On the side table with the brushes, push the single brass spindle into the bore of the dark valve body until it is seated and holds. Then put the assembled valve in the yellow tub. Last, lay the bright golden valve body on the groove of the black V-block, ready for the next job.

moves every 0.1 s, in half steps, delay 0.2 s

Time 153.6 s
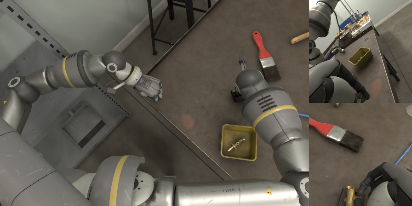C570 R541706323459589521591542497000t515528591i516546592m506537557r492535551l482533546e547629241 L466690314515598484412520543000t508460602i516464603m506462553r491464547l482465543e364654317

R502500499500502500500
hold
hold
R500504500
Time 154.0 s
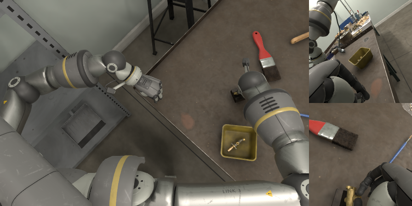C570 R542707321459589521590543492000t515528591i516546592m506537557r492535551l482533546e547628240 L466690314515598484412520543000t508460602i516464603m506462553r491464547l482465543e364654317

R500510500
R500514500
R500516500
R500516500
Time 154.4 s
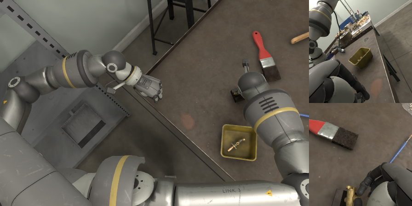C570 R542708321459589521590543492000t515528591i516546592m506537557r492535551l482533546e547628241 L466690314515598484412520543000t508460602i516464603m506462553r491464547l482465543e364654317

R500514500
R500510500
R500508500
R500506500
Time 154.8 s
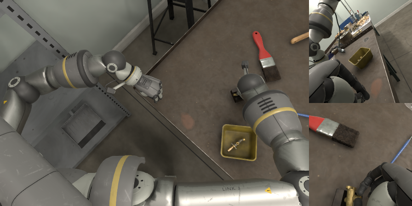C570 R542711321459589521590543492000t515528591i516546592m506537557r492535551l482533546e547630242 L466690314515598484412520543000t508460602i516464603m506462553r491464547l482465543e364654317

R500504500
hold
R500502500
Rt501503498i500497499
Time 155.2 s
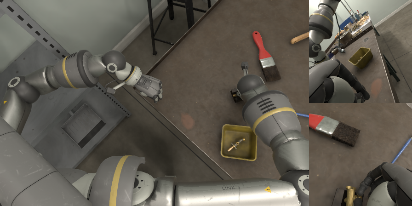C570 R542713321459589521590543492000t515528591i516546592m506537557r492535551l482533546e547630242 L466690314515598484412520543000t508460602i516464603m506462553r491464547l482465543e364654317

hold
Rt501502499i500498499
Rt500501500i500499500
Rt500500501i501500500
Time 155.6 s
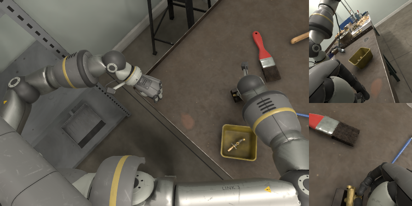C570 R543713321459589521590543492000t515528590i516546592m506537557r492535551l482533546e547630242 L466690314515598484412520543000t508460602i516464603m506462553r491464547l482465543e364654317

Rt500499500i500501499
Rt500498500i500502500
Ri500502500
Rt500497500i500505500m500500501r500500501l500500501
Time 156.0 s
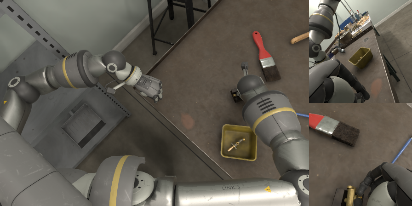C570 R542713321459589521590543492001t515528591i517546592m506537557r492535551l482533546e547630242 L466690314515598484412520543000t508460602i516464603m506462553r491464547l482465543e364654317

Rt500495500i499508500m500500503r500500502l500499502
Rt500496500m500500504l500499503
Rt500499500m500500504r500500502l501499502
Rt500501500i499501499
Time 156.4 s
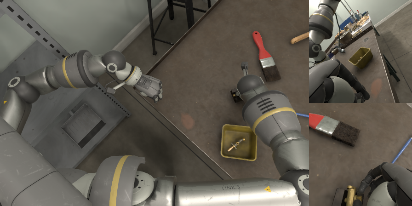C570 R542713321459589521590543492007t515525591i516551592m506537558r492535552l482533547e547630242 L466690314515598484412520543000t508460602i516464603m506462553r491464547l482465543e364654317

Rr500500502l500500501
Rm500500501
Rr500499501
Rr500499501
Rt500498500i500502500
